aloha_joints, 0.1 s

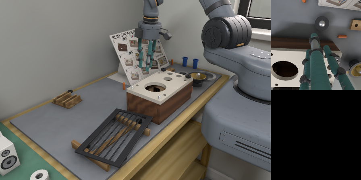R joints 26 -6 32 106 -9 44 -82, 564 -192 154, 8 0 -100, 74 -67 5, 38. Torso joints 856. Base. Camera 20 584 524, 55 -70 -47, -79 -62 0
[0.448, -0.097, 0.554, 1.858, -0.151, 0.767, -1.428, 0.29, 0.856, 0.000, 0.000, 0.000]

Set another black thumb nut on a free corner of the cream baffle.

[0.341, -0.034, 0.562, 1.875, -0.111, 0.688, -1.018, 0.29, 0.856, 0.000, 0.000, 0.000]
